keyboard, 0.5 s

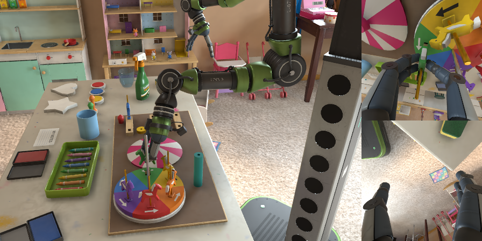R 97 531 1641, -1 100 1, -76 -2 65, 126, tips 0 -75 146, 12 74 147, -12 74 147. L -104 598 829, -35 93 6, 14 12 -98, 6, tips 0 13 144, 12 -9 147, -12 -10 146. Base. Camera 707, 0 50 87, 100 0 0

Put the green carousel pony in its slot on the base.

L> f13 x6
